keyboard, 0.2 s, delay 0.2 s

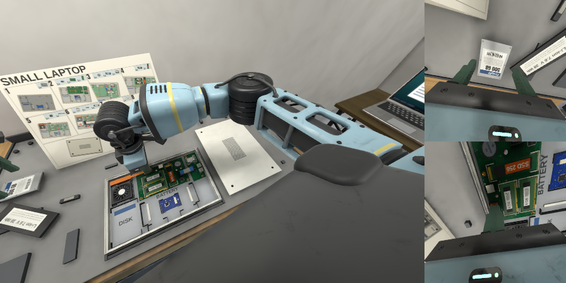R -218 435 248, 0 100 -1, 42 -1 -91, 0. L -595 401 188, -1 100 0, 42 0 -91, 80. Base. Head -32 50. Camera 473, 0 77 64, 100 0 0

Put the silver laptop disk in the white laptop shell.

R> f7 L> a1
